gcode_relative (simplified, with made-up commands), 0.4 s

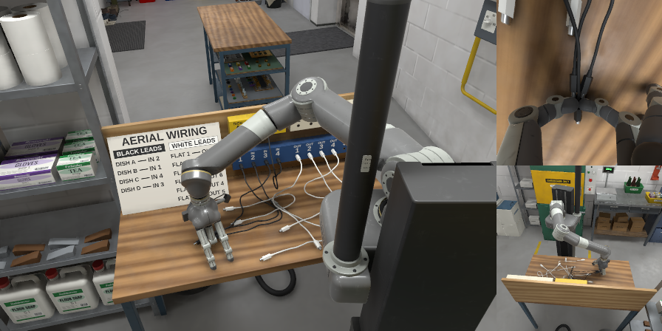R 293 524 7, 0 0 -100, -85 -53 0, 0, tips 0 -13 157, 30 117 163, 0 9 160, -30 117 163. Base. Camera -558 301 944, 80 7 -59, 5 -100 -4

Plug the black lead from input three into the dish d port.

G91 G1 X-0.2 Y-0.7 Z22.6
M100 (thumb) 0.0 -6.5 4.9
M100 (index) 0.0 -7.0 4.4
M100 (middle) 0.0 10.8 7.7
M100 (ring) 0.0 -7.2 4.5
